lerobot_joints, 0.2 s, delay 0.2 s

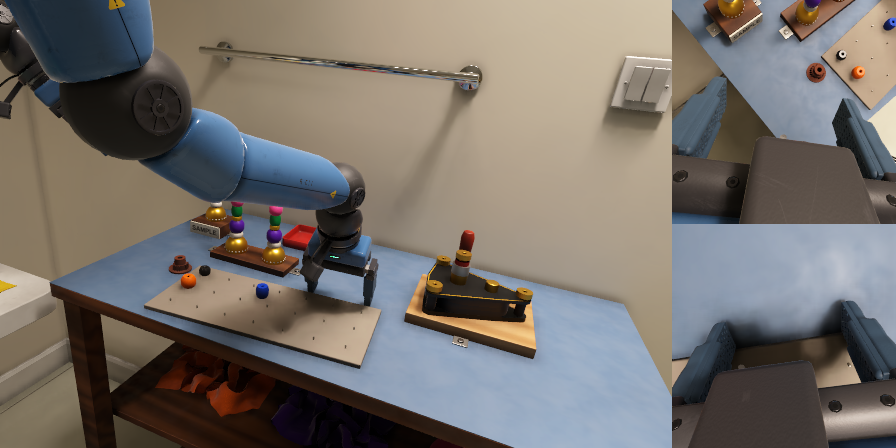R joints 15 13 61 9 -55 -26, 554 -316 19, 34 4 -94, 12 -99 0, 94. L joints 1 -10 119 28 -80 -43, 464 120 230, 45 -45 -77, -70 -71 0, 94. Torso joints 814. Camera -67 -547 399, 86 35 -36, 41 -91 10
{"right_j1.pos": 15.3, "right_j2.pos": 13.1, "right_j3.pos": 60.7, "right_j4.pos": 8.9, "right_j5.pos": -55.5, "right_j6.pos": -26.3, "right_grip.pos": 100, "left_j1.pos": 1.1, "left_j2.pos": -10.5, "left_j3.pos": 119.2, "left_j4.pos": 27.9, "left_j5.pos": -79.9, "left_j6.pos": -43.5, "left_grip.pos": 100, "t1.pos": 813.9}

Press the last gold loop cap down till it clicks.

{"right_j1.pos": 17.9, "right_j2.pos": 11.0, "right_j3.pos": 63.5, "right_j4.pos": 8.3, "right_j5.pos": -55.9, "right_j6.pos": -24.3, "right_grip.pos": 100, "left_j1.pos": 1.1, "left_j2.pos": -10.5, "left_j3.pos": 119.2, "left_j4.pos": 27.9, "left_j5.pos": -79.9, "left_j6.pos": -43.4, "left_grip.pos": 100, "t1.pos": 813.9}
